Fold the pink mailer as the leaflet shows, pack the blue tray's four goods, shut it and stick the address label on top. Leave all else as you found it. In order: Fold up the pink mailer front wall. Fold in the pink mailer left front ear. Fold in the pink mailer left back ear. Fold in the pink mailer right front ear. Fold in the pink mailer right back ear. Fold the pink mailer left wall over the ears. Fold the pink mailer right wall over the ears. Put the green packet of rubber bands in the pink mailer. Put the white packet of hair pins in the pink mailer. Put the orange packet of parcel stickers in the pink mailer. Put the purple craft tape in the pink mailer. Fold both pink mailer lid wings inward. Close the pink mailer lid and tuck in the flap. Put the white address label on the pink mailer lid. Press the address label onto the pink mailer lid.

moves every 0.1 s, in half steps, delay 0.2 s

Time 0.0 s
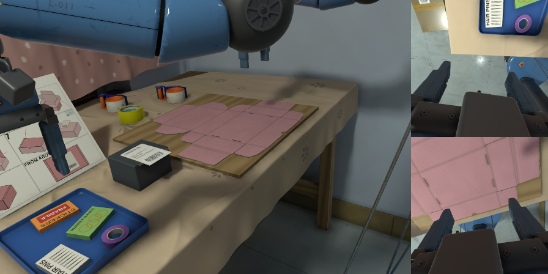C524 R530558510500600500572500569094e594506464 L431552338500600500572500569094e508506351

hold
B502498501
B508491504
B516483508
B522477511
B526473513
B528472514
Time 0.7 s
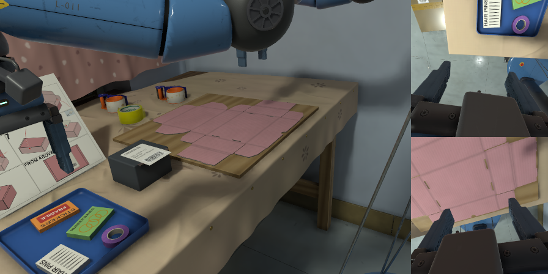C524 R528557514500600501571500570094e593506469 L432552340500600501571500570094e509506355

B527473514
B522477512
B516483509
B508492504
L501500492
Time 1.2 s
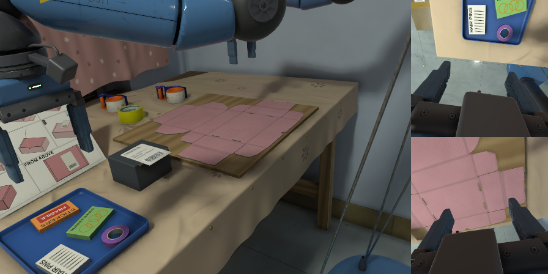C524 R522558533500600499567500574094e589506488 L434552354500600500567500574094e511506370

hold
hold
hold
hold
hold
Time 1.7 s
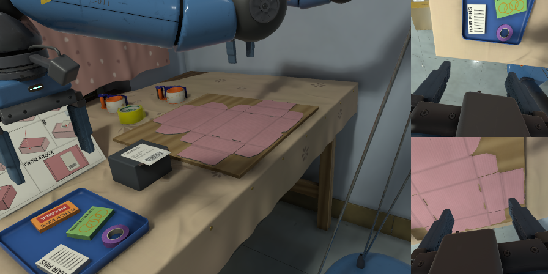C524 R521557532500600500567500574094e589506491 L435552353500600500567500574094e511506372

hold
hold
hold
hold
R500510500e500510500 L500510500e500510500
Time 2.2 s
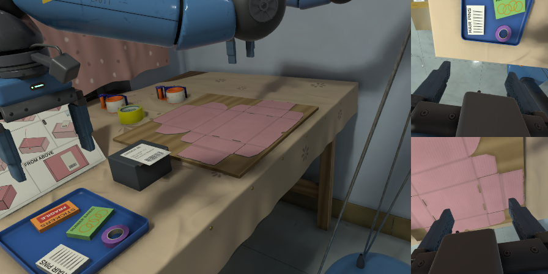C524 R521558533500600500567500574094e589506491 L434552354500600500567500574094e511506373

R501526502e500526500 L501524502e500526500
R501540502e500538500 L501538502e500538500
R498548501e500540500 L500548500e500542500
R500550500e500540500 L500552500e501542502
R500540500e500540500 L500542500e500540500
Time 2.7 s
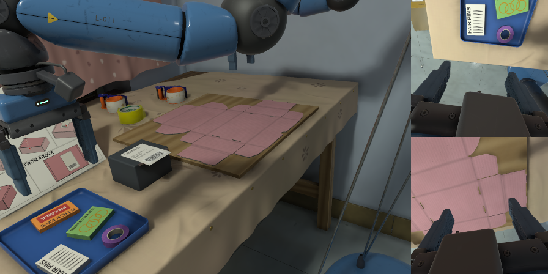C524 R521565533500600500567500574094e589511491 L435559354500600500567500574094e511511372

R502536499e500540500 L500536500e500540500
R500532500e500540500 L500530500e500538500
R500520500e500532500 L500518500e499532498
R500504500 L500504500
hold
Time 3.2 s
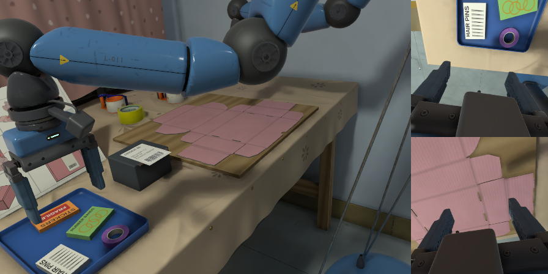C524 R521575533500600500567500574094e589522491 L434569354500600500567500574094e511523373

hold
hold
R505504507500500500460 L503502508500500500460
R518530539503496505460 L513506550501498502460
R532556573507494510460 L525510595502498503460
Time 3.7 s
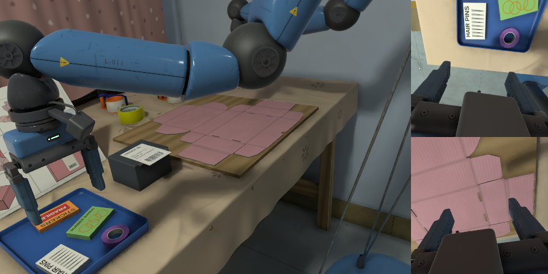C524 R521576533500600500567500574094e589524491 L434570354500600500567500574094e511524373

R540564587510494510460 L533512616503498505500
R540562587510494510460 L534512618503498505460
R537556577507494510460 L534516613502498503460
R530544560507494507460 L531518610503498500460
R516524533505496504460 L531520610503498500463
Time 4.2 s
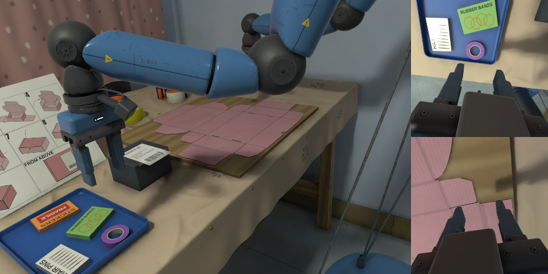C524 R530591553492599506563500577054e594525496 L442573381496600502566501575044e521531382

R504506509503500500466 L533520612
L533520612503500500500
R500500500501500502500 L534518613504500502500
L532516615
L531514613502498503500
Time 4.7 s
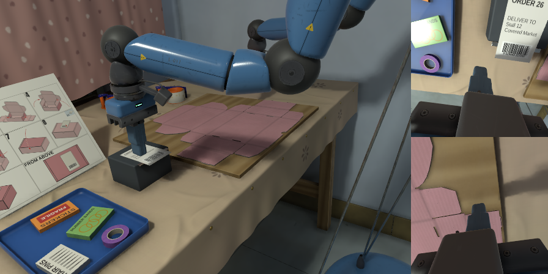C524 R533595559490599509562500579000e596524499 L451579413495600503565501576000e530534391

L531514613
L532514615504500502500
L529514614504500502500
L529516614502498503500
L527528608504498502500
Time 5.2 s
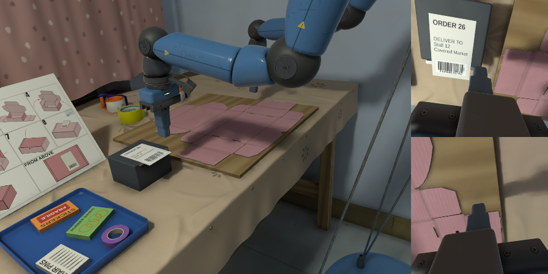C524 R533595559489599509562500579000e596524499 L459582441493600504564501577000e533534400

L522540600505498504500
L516548584505498504500
L511546564507498503500
L504526534
hold
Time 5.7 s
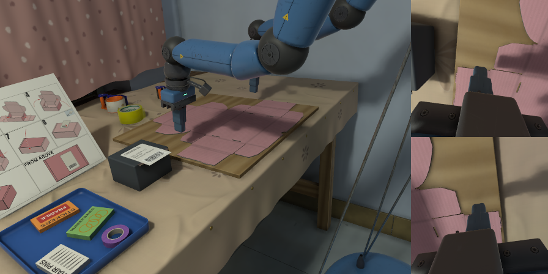C524 R533595559489599509562500579000e596524499 L467593472489599507562501578000e531530411

hold
L499500498
hold
R501504502 L500504500
R500526500 L500526500
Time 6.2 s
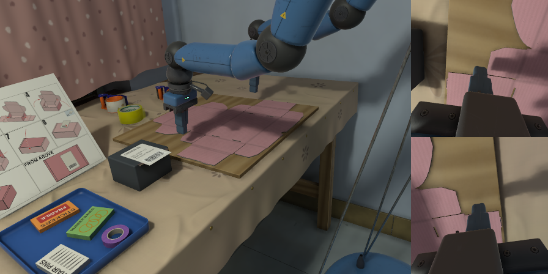C524 R533595559489599509562500579000e596524499 L467595474489599509562500578000e530529413

R500548500 L500550500
R502548499 L501548502500498500500
R507536495 L507536500
R524520488 L526518491
R541506481 L543504482
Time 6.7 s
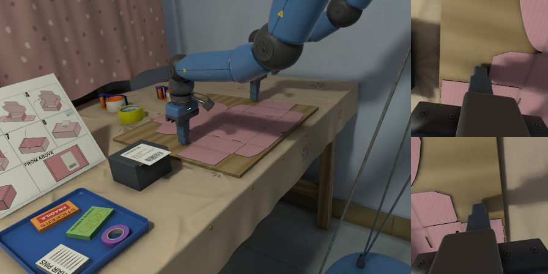C524 R533604559489599509562500579000e595523500 L467605475489599508561500579000e529528415

R551502476 L555502478
R554500476 L555502478
R547502479499500498500 L548502481
R536498482499498498540 L542498487499500498540
R521472478503490498540 L544478503498500497540
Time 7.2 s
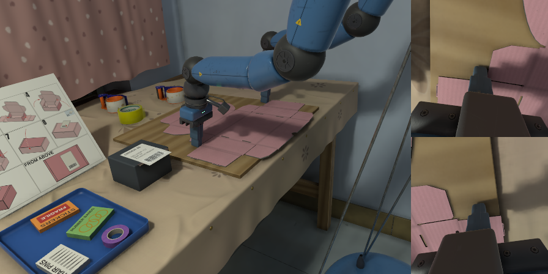C524 R544606554488599509562500579000e604530493 L478606470488599509561500579000e538533408

R508450467508482497540 L552460517497500495540
R508460453512474499540 L568466520495500493540
R516484442513468498500 L584486514494500492540
R518496438515466497500 L590496512494500492540
R515498438514466500500 L590498512494500492535
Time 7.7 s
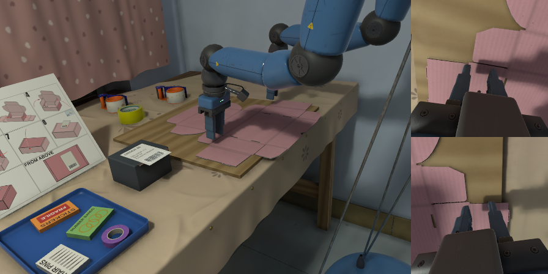C524 R549598544488598514548494587038e613535483 L494600473492600506561500579038e545536404

R515498438514466500500 L587500512494500492500
R515498438513466498500 L580502512495500493500
R515500438513468498500 L560516509497500495500
R516498440514468500500 L539526507498500494500
R515498438514466500500 L520520503
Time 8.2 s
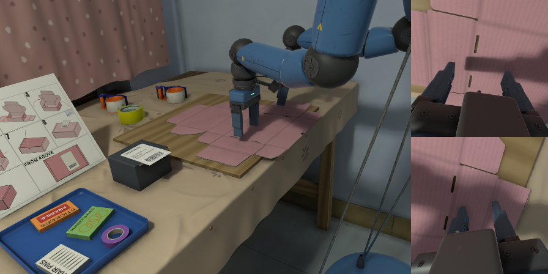C524 R554597527484596523517480596042e627539468 L518600476498600500561501579080e551537403

R515498438515466497500 L506506501
R516498440515466497500
R516498440514466500500
R516498440514468500500
R515498438513468498500
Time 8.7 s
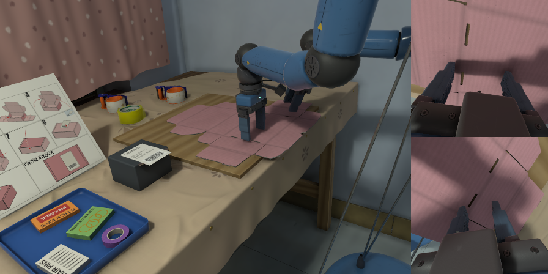C524 R558597510477592530485466593042e643538459 L521603476500600500561500579080e552537403

R515498438513466498500
R516500440514466500500
R516500440514466500500
R513502439513466498500
R507516444513466498500
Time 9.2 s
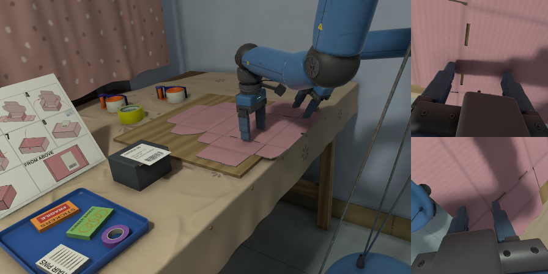C524 R563596492467588535457454577042e659535459 L521603476501600500561500579080e552537403

R501534453512468499500
R492548464512472499500
R487550475509476499500
R491532487504486499500
hold
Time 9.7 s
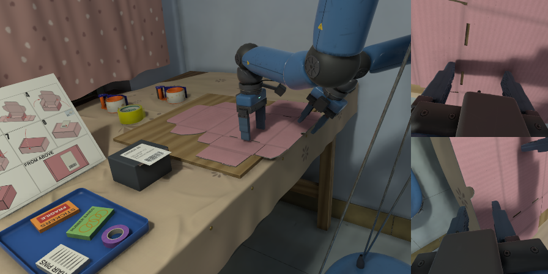C524 R563605479458584534436446555042e664533467 L521603476500600500561500579080e552537403

hold
hold
hold
hold
R491500509 L501510502
R484500516 L503522505
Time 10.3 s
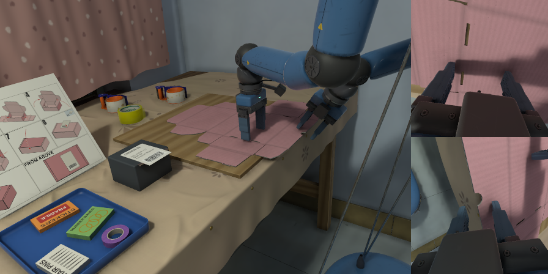C524 R562607478457584534434446551042e663534468 L521603476500600500561500579080e552537403

R484500519 L502524506
R486496518 L502524506
R489480513 L502526503
R490462510 L502526503
R488452514497500500500
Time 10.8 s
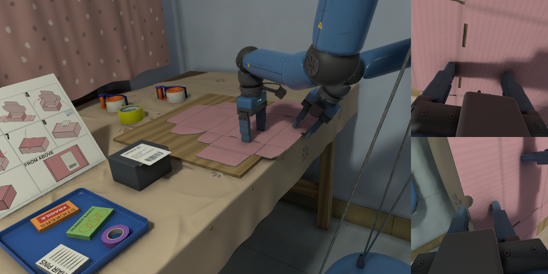C524 R559607481457584534434445551042e660535465 L522606477500600500561500579080e551536404

R481450518496500498500
R472452522495500493500
R464458525493500490500
R459470529489500488500
R459482532487502485500
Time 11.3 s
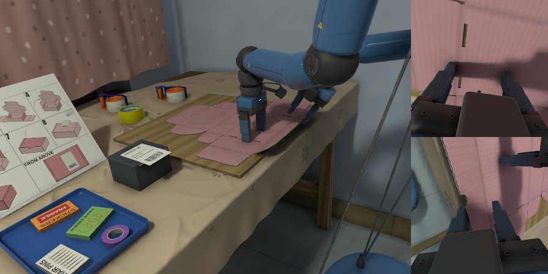C524 R557596484459585532432448552043e658535463 L522606478500600500561500580080e551537404

R460498531484502482500
R465512527484500482500
R477524519486500480500
R488534511487500482460
R500534503484500482460
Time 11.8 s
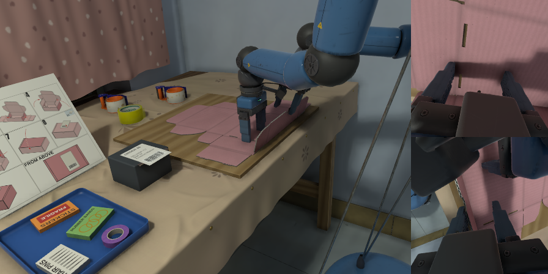C524 R547592491474595519425468558043e640539462 L522606478500600500561500580080e551537405

R508528497482502478460
R511520492484502477463
R511514492485500479500
R508508497490500485500
hold
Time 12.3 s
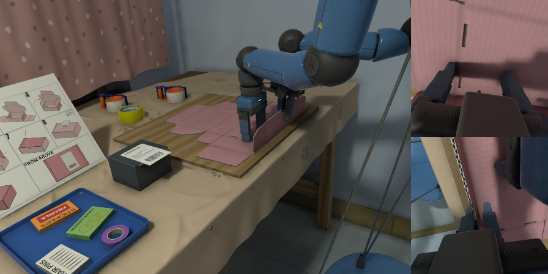C524 R549599490494600505421492561008e629539465 L522606478500600500561500580080e551537405

hold
hold
hold
R498516504 L503470500
R496522505 L503416498500502500460
R500524503 L500390483507502500460
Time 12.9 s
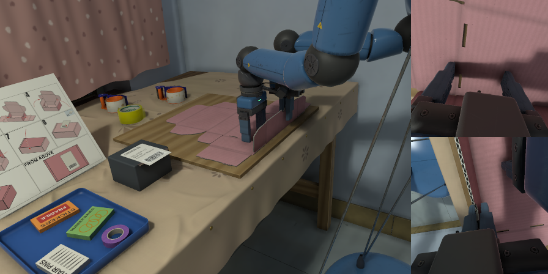C524 R550599489499600501421499561007e626539466 L522606478500600500561500580080e551537405

L502404454513502498460
R503522500 L508444421523502498500
L511484394529502499460
L509516391530502498460
L507538407528502498460
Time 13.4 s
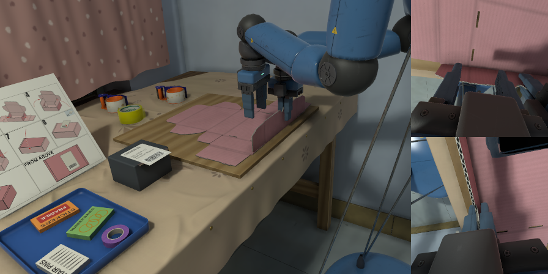C524 R549599490499600500421499561007e625539466 L524583467501599511562491578052e557539390

L503560446517500500500
L492572489
L465548523499500498500
L441514544497500495500
L448500561495500493500
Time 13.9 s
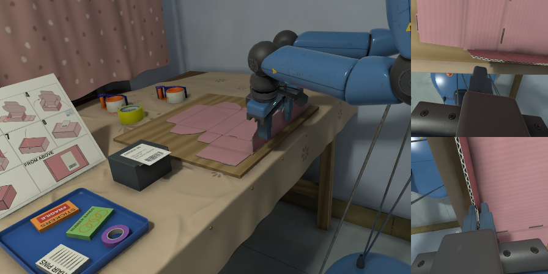C524 R549599490499600501421499561007e625539466 L526593448502595531563475574000e573537367

L468500569494500495500
L492500572494500495500
L511498571495500493500
L524498559495500493500
L532500546494500492500
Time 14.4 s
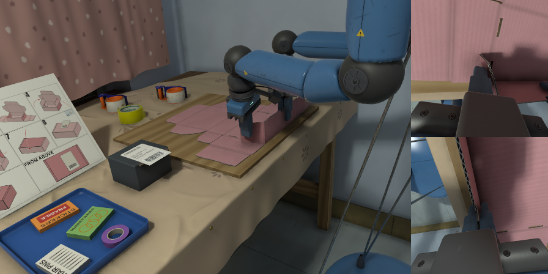C524 R549599490499600500421499561007e625539466 L516597464507596527562475575000e559539385

L541502534494500492500
L551502523495500493500
L553502509498500494500
L546502499498500494500
L528502498
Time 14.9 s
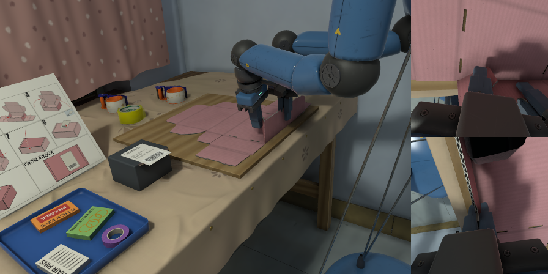C524 R549599490499600501421499561007e625539466 L526597475513597521560475576000e555539392

hold
hold
hold
hold
hold
